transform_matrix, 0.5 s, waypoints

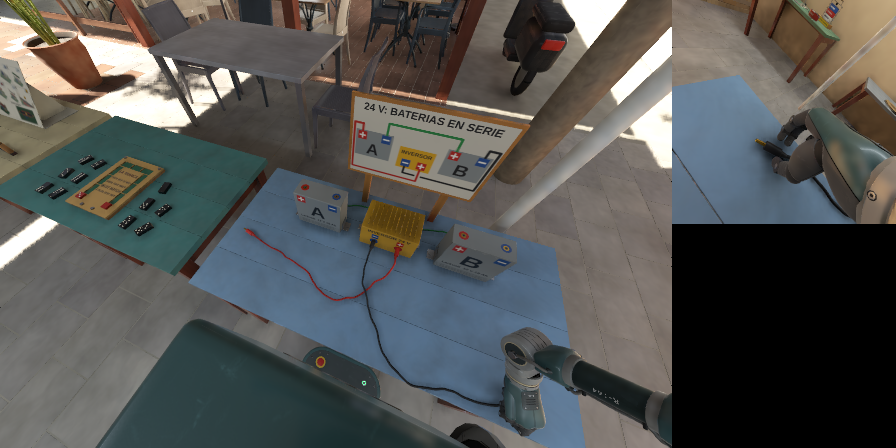R 220 -420 780, -1 -10 -99, -91 -40 6, 26, tips 15 27 123, 23 69 125, 6 68 125, -10 40 65, -21 39 59. Base. Head 22 57. Camera 117 21 1521, 51 21 -83, 38 -93 0
matrix: 0.407 -0.913 -0.015 0.220 -0.909 -0.404 -0.104 -0.420 0.090 0.056 -0.994 0.780; gripper: 0.026; thumb: 0.015 0.027 0.123; index: 0.023 0.069 0.125; middle: 0.006 0.068 0.125; ring: -0.010 0.040 0.065; little: -0.021 0.039 0.059
base: 0.000 0.000 0.000
head: 0.385 0.987

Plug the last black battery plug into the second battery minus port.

matrix: 0.408 -0.913 -0.014 0.219 -0.909 -0.405 -0.103 -0.419 0.089 0.055 -0.995 0.773; gripper: 0.032; thumb: 0.015 0.022 0.124; index: 0.024 0.070 0.126; middle: 0.006 0.070 0.125; ring: -0.010 0.040 0.066; little: -0.021 0.039 0.060
